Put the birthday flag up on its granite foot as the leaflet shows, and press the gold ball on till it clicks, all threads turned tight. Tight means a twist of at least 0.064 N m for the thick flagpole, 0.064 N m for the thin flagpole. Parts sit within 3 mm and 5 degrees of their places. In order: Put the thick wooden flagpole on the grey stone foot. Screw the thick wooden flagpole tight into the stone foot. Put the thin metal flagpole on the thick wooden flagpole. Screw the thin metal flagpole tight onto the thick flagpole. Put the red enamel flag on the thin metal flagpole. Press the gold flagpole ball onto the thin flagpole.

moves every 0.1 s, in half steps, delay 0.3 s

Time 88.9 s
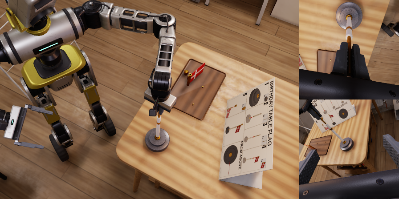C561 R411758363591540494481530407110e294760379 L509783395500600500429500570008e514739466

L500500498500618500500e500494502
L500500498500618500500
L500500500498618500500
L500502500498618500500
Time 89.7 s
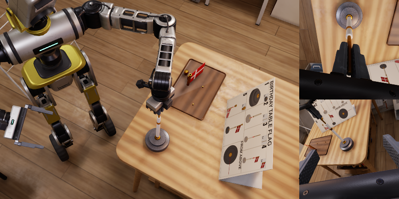C561 R411758363591540494481530407110e294760379 L509783395500600500580500560008e514740466

hold
hold
L500502500500500500517
hold
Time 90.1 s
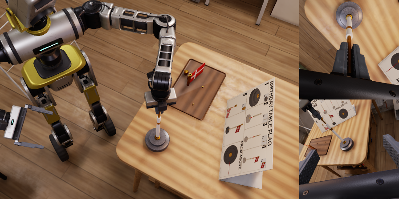C561 R411758363591540494481530407110e294760379 L509783395500600500598500518007e514740466

hold
hold
L500496500
L500478500
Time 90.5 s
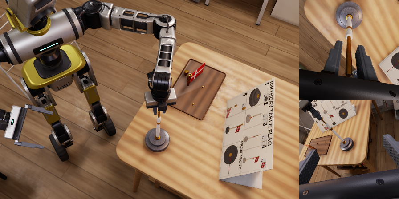C561 R411758363591540494481530407110e294760379 L509783395500600500598500518024e514740466

L500452500
L500426498
L500410500500498502516
L495422503493478504500
L488452507484450508500e507482531
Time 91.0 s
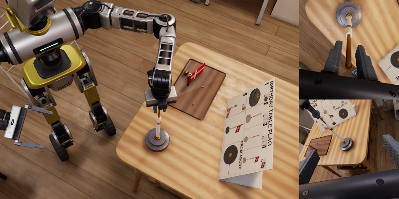C561 R411758363591540494481530407110e294760379 L509777395500600499598500518024e514737465

L483492512478430513500
L480522514475420517500
L480538514476416523500
L481540512477416527500
